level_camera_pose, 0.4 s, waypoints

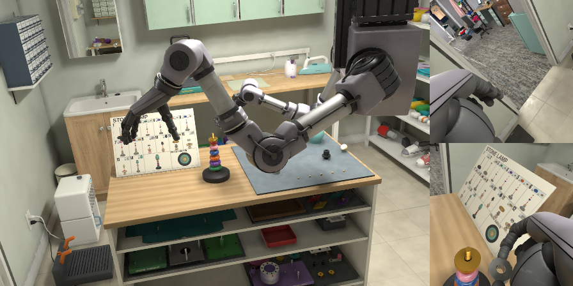R -11 665 1654, -21 93 -31, -74 5 67, 15, tips 15 25 109, 22 64 110, 5 45 63, -12 42 56, -28 39 51. L -183 366 892, 0 100 0, 98 0 -18, 96, tips 15 12 123, 26 -105 124, 5 -106 125, -16 -106 122, -40 -102 103. Base. Camera 901, -3 41 91, 100 8 0
R497666663479593469426505567015t500500500i500500500m500500500r500500500l500500500 L454592473500600500598500482096t500500500i500500500m500500500r500500500l500500500 B500500500

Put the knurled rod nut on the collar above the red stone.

R488662664483593467418505557000t501504499i500494498r500499500
